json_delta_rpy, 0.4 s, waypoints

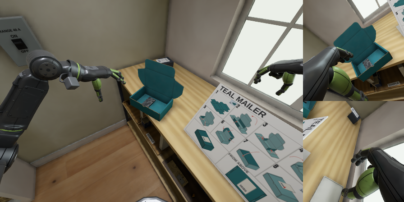R 484 -504 1139, 11 -17 -98, 92 39 4, 69, tips 15 5 125, 24 89 125, 6 89 126, -10 40 66, -22 39 59. L 501 143 1126, 17 -20 -97, -64 72 -26, 96, tips 15 12 123, 21 -106 124, 4 -106 125, -12 -107 122, -27 -101 104. Base. Camera 105 -5 1440, 72 -3 -70, -4 -100 0

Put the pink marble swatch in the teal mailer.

{"right": {"position": {"x": -27.3, "y": -90.1, "z": -119.8}, "rotation": {"roll": 0.1, "pitch": -0.1, "yaw": -4.8}, "thumb": {"thumb_x": -0.1, "thumb_y": 0.3, "thumb_z": 0.0}, "index": {"index_x": 0.0, "index_y": 0.2, "index_z": 0.0}, "middle": {"middle_x": 0.0, "middle_y": 0.5, "middle_z": 0.1}, "ring": {"ring_x": 0.0, "ring_y": 0.0, "ring_z": 0.1}, "little": {"little_x": 0.2, "little_y": 0.0, "little_z": 0.0}}, "left": {"position": {"x": 0.0, "y": 0.1, "z": 0.0}, "grip": 0.99, "thumb": {"thumb_x": 0.1, "thumb_y": 0.0, "thumb_z": 0.0}, "index": {"index_x": -0.1, "index_y": -0.3, "index_z": -0.6}, "middle": {"middle_x": 0.1, "middle_y": -0.4, "middle_z": -0.4}, "ring": {"ring_x": 0.0, "ring_y": -0.2, "ring_z": 0.0}, "little": {"little_x": -0.7, "little_y": -3.3, "little_z": -2.1}}, "base": {"forward": 0.1, "left": 0.0, "turn_left": 0.0}}
